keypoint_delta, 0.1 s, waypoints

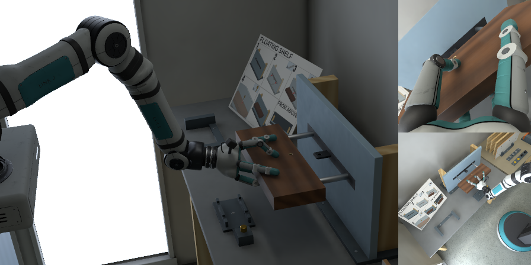R 122 832 1383, 98 17 -6, -17 99 0, 37, tips 0 -26 146, 96 -31 142, 15 22 146, -15 22 146, -89 -30 145. Base. Camera 1002, -4 46 89, 100 9 0

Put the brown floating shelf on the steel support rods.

R545499509498514499503485500t500525485i500500500m503475490r496474489l499500500 B500500500
